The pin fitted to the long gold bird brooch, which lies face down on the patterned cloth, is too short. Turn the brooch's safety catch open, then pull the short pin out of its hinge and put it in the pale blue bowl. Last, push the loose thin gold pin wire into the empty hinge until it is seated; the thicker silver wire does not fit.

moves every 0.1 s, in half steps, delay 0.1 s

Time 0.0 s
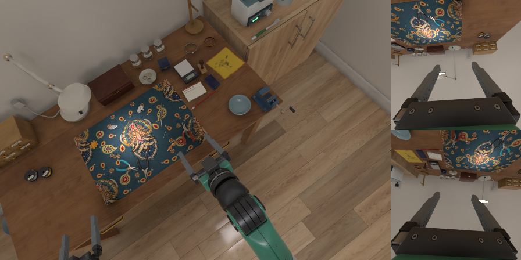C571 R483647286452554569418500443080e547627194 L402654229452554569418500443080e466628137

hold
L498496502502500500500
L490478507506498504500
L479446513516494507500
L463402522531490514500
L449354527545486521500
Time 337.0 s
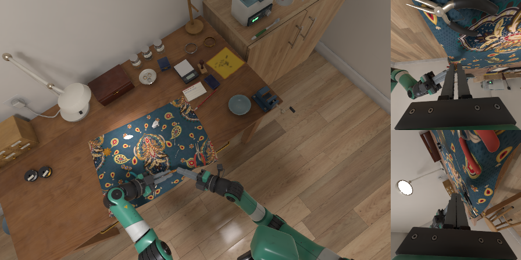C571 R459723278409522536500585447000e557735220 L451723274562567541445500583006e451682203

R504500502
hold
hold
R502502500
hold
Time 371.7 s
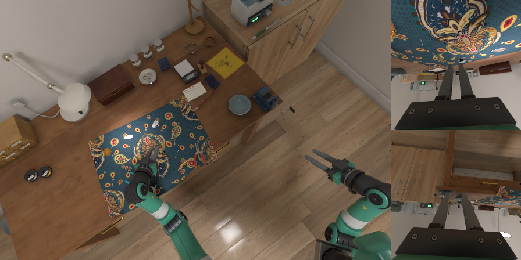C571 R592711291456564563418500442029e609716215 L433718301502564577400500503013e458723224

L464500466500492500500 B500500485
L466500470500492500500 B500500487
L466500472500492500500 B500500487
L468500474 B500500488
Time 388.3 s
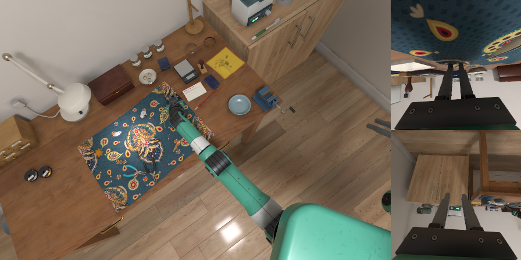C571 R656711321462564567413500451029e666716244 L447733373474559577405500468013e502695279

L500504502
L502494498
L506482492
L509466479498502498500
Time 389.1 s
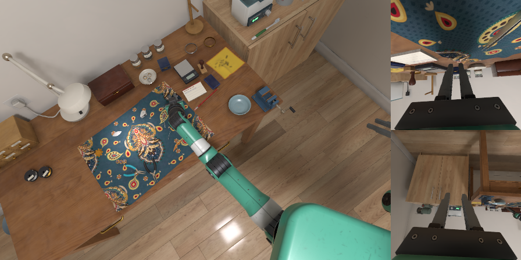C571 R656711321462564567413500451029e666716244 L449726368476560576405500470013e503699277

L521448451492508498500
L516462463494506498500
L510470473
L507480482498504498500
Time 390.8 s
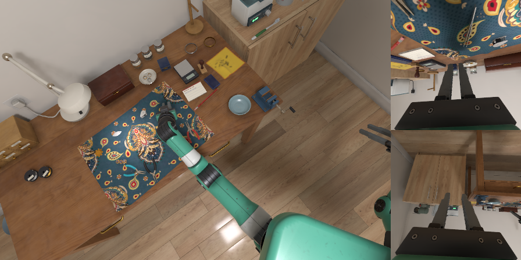C571 R646711314462564567413500451029e657716238 L442716352480564574403500475013e493703268

B453532500
B448535500
B445537500
B442539501
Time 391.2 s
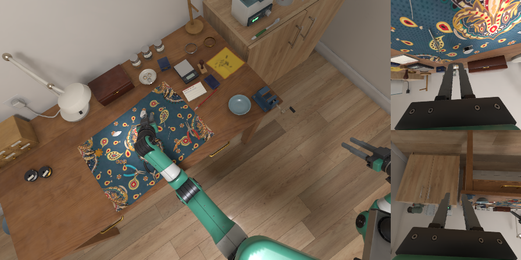C571 R625711300462564567413500451029e638716225 L422716338480564574403500475013e474703255

B441540501
B440540500
B440540500
L502500500 B442540500
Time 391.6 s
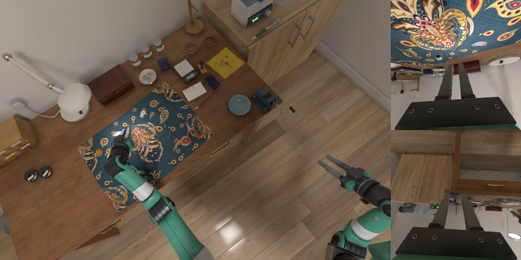C571 R600711283462564567413500451029e613716208 L397716320480564574403500474013e449703237

B444538500
B448535500
B452532500
B457529500
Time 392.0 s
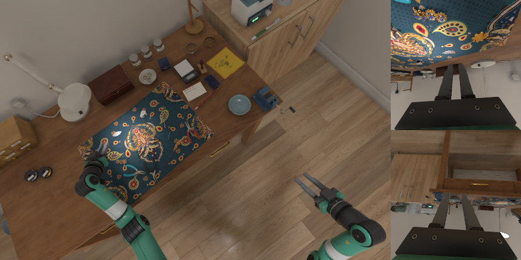C571 R577711267462564567413500451029e590716192 L374716304480564574403500474013e426703221

B463525500
B469521500
B476516500
B483511500
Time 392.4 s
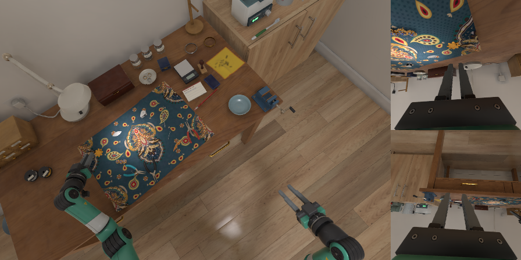C571 R562711257462564567413500451029e574716181 L359716294480564574403500474013e410703210

B491506501
hold
hold
hold
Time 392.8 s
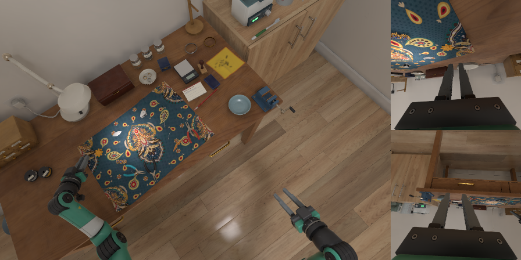C571 R559711254462564567413500450029e569716177 L355716291480564574403500474013e405703206

hold
hold
hold
hold
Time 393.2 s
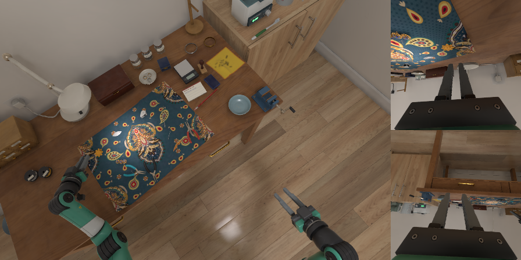C571 R559711255462564567413500450029e569716178 L355716291480564574403500474013e405703207

L498520496502496500500
L496540492506492502500
L493560488508490502500
L493568488510488503500
L493566488508490504500
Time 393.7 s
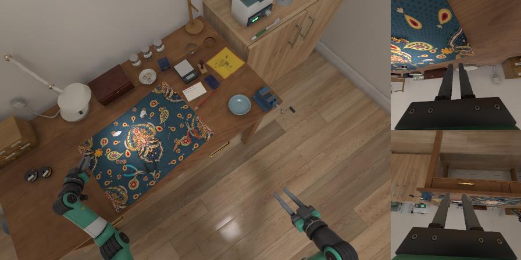C571 R559711255462564567413500450029e569716178 L355721291478562575404500471013e406707205

L496558492506492504500
L498544494504494502500
L498530498
L498518500
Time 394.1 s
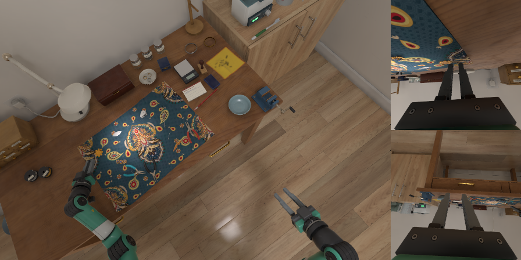C571 R559711254462564567413500450029e569716178 L354730289473559576406500467013e410715202

L500512500
L500510500
L500510500
L500508500
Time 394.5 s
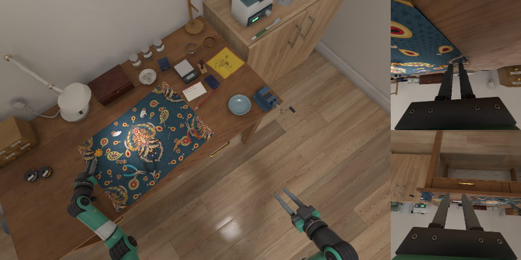C571 R559711255462564567413500450029e569716178 L354732289472559576406500466013e410716201

L500506500
L500506500
hold
hold
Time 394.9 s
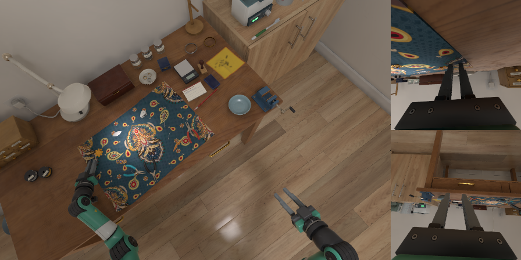C571 R559711255462564567413500450029e569716178 L354733289472558576406500466013e411716201

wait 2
L494504504
L489504511
L481504519
L475504523
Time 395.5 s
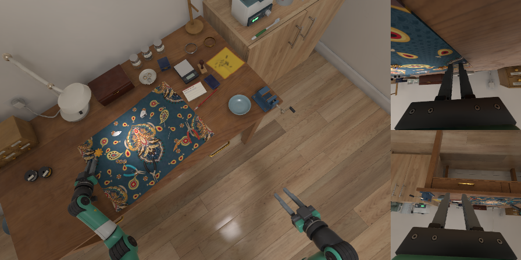C571 R559711255462564567413500450029e569716178 L353733290472558576406500466013e410716201

L473504526
L473504524
L473504524
L471504524
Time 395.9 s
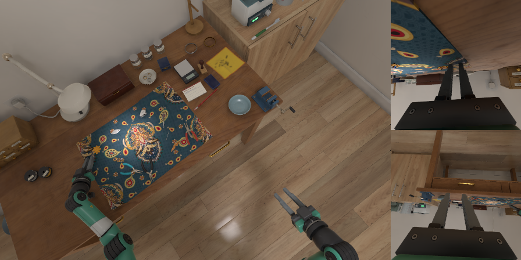C571 R559711255462564567413500450029e569716178 L349733294473558576406500466013e408710204

L471504526
L473504524
L475504521
L479504517
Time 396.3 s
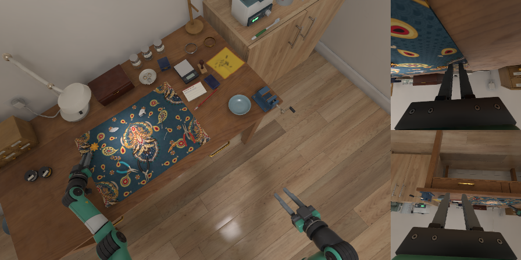C571 R559711255462564567413500450029e569716178 L345733298473558576406500466013e405702207

L485504513
L488504507
hold
hold
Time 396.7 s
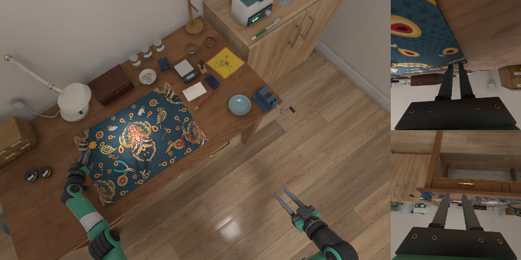C571 R559711255462564567413500450029e569716178 L343733300473558576406500466013e402694209

hold
hold
hold
R500500500500500500540 L500492496498500500503
R500500500500500500540 L503478490498500500511
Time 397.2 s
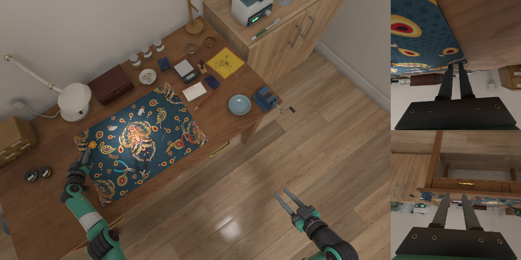C571 R559711255462564567413500450029e569716178 L343733300473558576406500466013e402692209

R500500500500500500540 L507458478
R500500500500500500537 L516442463500500500522
L529434442
L546432425498502498512
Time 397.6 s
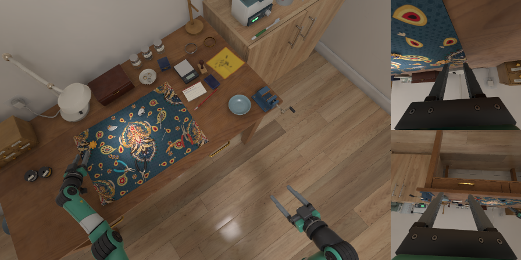C571 R559711255462564567413500450068e569716178 L344727297473559576406500466036e403698208

L563436414496506498500
L579442409494508496511
L585448411494510496500
L585454413494510496507
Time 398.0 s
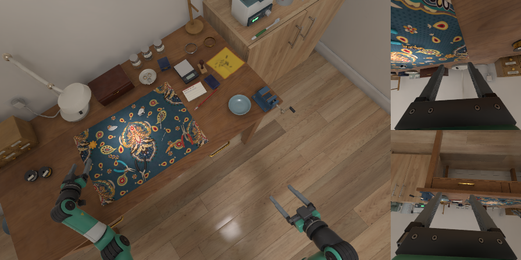C571 R559711255462564567413500450070e569716178 L353717284475560576405500468058e405709202

L576460421494510498500
L566466434494508498503
L551474449494506498500
L538480464496506498500
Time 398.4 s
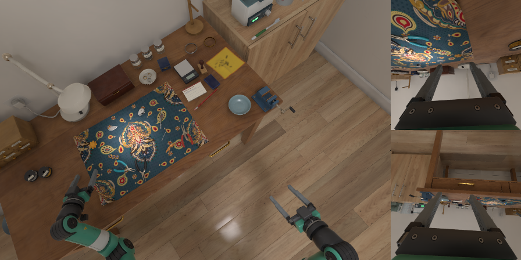C571 R559711255462564567413500450070e569716178 L364711272478563575404500472068e407715199

L527486474
L519490483
L511494489
hold
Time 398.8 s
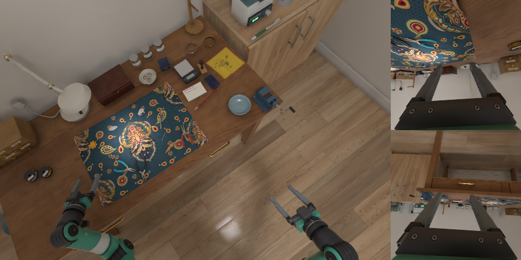C571 R559711255462564567413500450070e569716178 L369709268480564574403500474068e407716198

hold
hold
hold
hold
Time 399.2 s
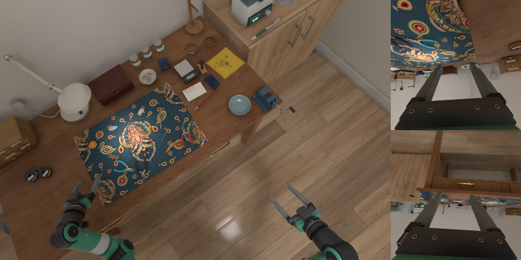C571 R559711255462564567413500450070e569716178 L369708267480564574403500474068e407716197

hold
hold
hold
hold
